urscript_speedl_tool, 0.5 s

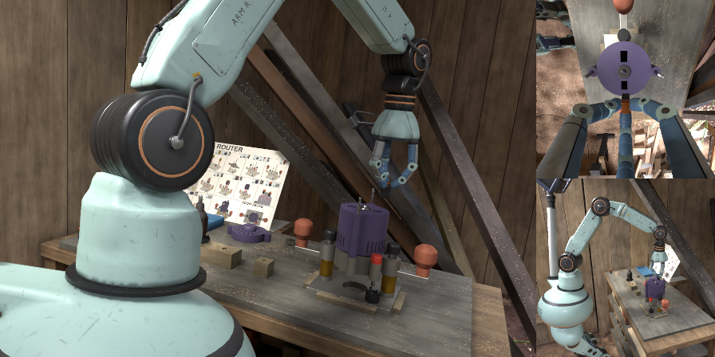R 265 144 860, 0 100 1, 84 0 55, 9, tips 0 -13 146, 11 6 146, -10 6 146. Base. Camera 422, 2 18 98, 100 -9 0

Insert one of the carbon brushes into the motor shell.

speedl(in_tool([-0.017, 0.006, 0.036, 0.01, -0.01, -0.01]), a=5)
rq_move(255)
set_thumb([0.000, 0.000, 0.000])
set_index([0.001, -0.002, -0.002])
set_middle([-0.002, 0.001, 0.002])
set_base([0.000, 0.000, 0.000])
